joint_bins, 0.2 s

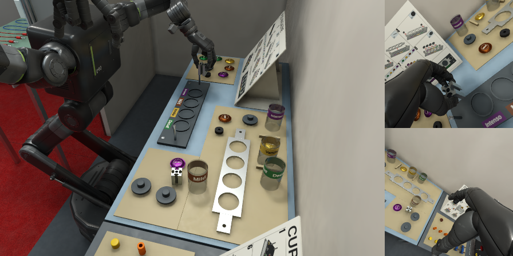R joints 21 125 31 93 -57 92 -160, 327 -382 469, 0 0 -100, 100 0 0, 96, tips 15 -12 123, 24 105 124, 6 106 125, -10 40 66, -21 39 60. L joints 104 61 -88 135 64 -78 70, 421 184 131, 2 -2 -100, -99 12 -2, 23, tips 16 -27 124, 26 -65 126, 5 -66 125, -10 -42 56, -22 -42 51. Torso joints 225. Base. Camera 630 -805 660, -19 74 -65, 97 25 0

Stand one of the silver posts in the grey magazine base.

128 128 128 128 128 128 128 255 128 128 128 128 128 128 128 128 128 128 128 128 128 128 128 125 151 129 140 125 123 133 23 128 128 128 128 128 128 128 128 128 128 128 128 128 128 128 128 128 128 128
